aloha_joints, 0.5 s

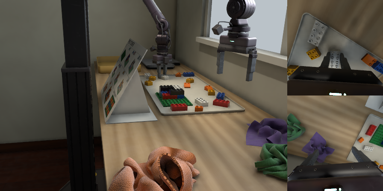R joints 83 71 -108 101 -66 -7 96, 415 -372 195, 0 0 -100, -39 92 0, 110. L joints 66 60 -123 88 -35 -11 -128, 352 371 26, 0 0 -100, 91 42 1, 30. Torso joints 868. Base. Camera -33 -1217 394, 16 94 -29, 99 -17 1
[1.153, 1.046, -2.154, 1.540, -0.612, -0.186, -2.242, 0.28, 1.446, 1.231, -1.889, 1.758, -1.148, -0.117, 1.677, 1.00, 0.868, 0.000, 0.000, 0.000]

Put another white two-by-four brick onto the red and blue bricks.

[1.204, 1.073, -2.136, 1.690, -0.692, -0.270, -2.205, 0.00, 1.446, 1.231, -1.889, 1.758, -1.148, -0.117, 1.677, 1.00, 0.868, 0.000, 0.000, 0.000]
